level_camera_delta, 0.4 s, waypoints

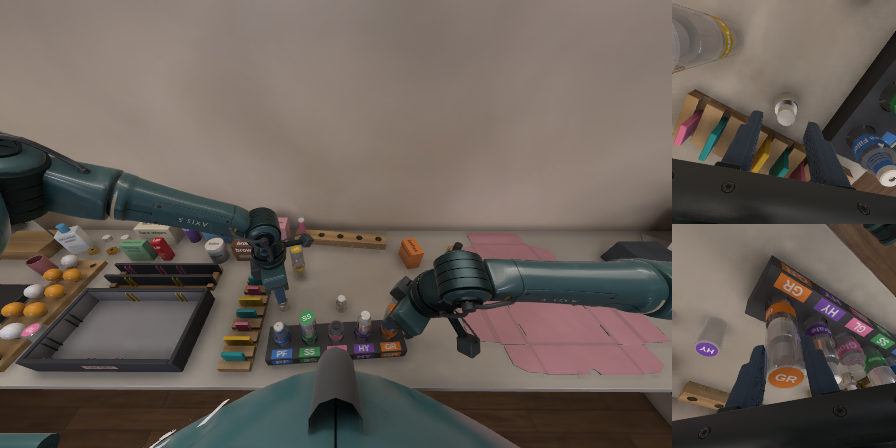R 121 452 223, -23 95 21, -66 1 -75, 34. L -139 491 310, -1 100 0, 31 0 -95, 42. Base. Head 0 41. Camera 1408, 0 66 75, 100 0 0

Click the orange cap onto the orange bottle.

R500506500501500501495 L500500500 B500500500
